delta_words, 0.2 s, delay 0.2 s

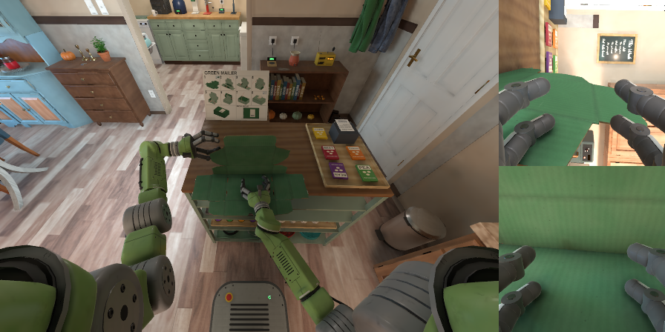R 21 649 442, -18 27 95, 98 0 18, 80, tips 18 -48 147, 18 48 147, -18 49 147, -18 -48 146. L -136 479 515, 98 4 18, 4 -100 0, 56, tips 18 36 147, 18 -36 147, -18 -33 146, -18 36 147. Base. Head 0 50. Camera 1578, 0 77 64, 100 0 0

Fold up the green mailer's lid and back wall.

R down 9 tipnear 1 open 1t500500500i500500500m500495500r500496501 L right 33 down 43 near 40 tipnear 2 cw 7 tipleft 15 open 1i500500500m500499501r500500500 B500500500 E500500
